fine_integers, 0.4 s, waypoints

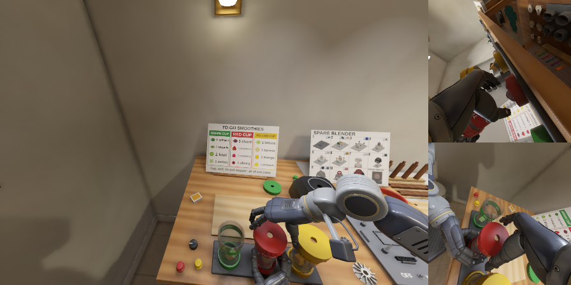R 361 -141 181, -1 0 -100, 39 92 -1, 96, tips 15 -12 123, 23 106 124, 6 106 125, -10 41 66, -22 39 59. L 357 -139 67, 98 1 -18, -1 100 0, 57, tips 16 -10 125, 19 -82 125, 3 -83 125, -13 -84 121, -28 -84 110. Base. Camera 122 7 614, 86 8 -50, 9 -100 0
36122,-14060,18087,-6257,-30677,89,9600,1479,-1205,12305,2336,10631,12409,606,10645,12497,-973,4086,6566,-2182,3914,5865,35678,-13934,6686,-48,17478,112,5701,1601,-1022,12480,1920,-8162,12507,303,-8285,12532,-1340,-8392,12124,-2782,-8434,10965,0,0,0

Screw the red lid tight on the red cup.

36195,-13972,17974,6720,-30652,106,9600,1499,-1240,12313,2362,10652,12420,599,10684,12565,-974,3990,6602,-2123,3916,5937,35702,-13941,6605,-65,17481,97,4236,2000,-7125,9780,1979,-4494,11520,419,-6274,12035,-1240,-7481,12033,-2763,-8251,10973,-1,0,3
